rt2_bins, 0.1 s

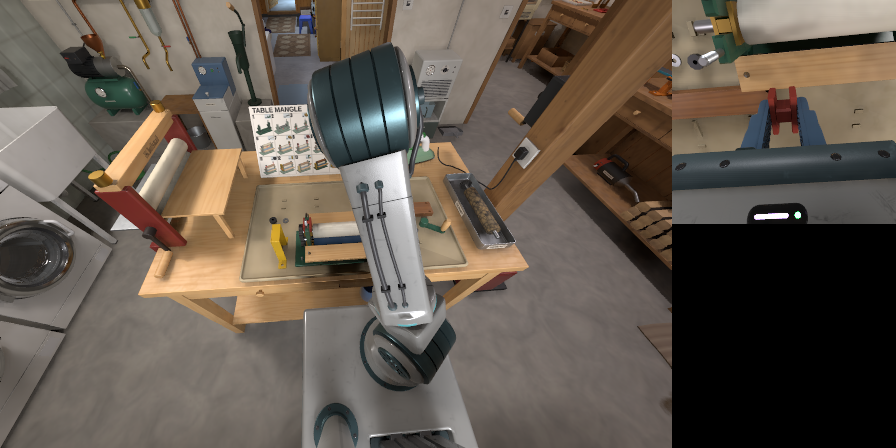R 500 13 201, 1 1 -100, 0 100 1, 25. Base. Camera -3 145 741, 59 -4 -81, -7 -100 0

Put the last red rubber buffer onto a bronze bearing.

0 116 119 138 129 129 129 255 128 128 128
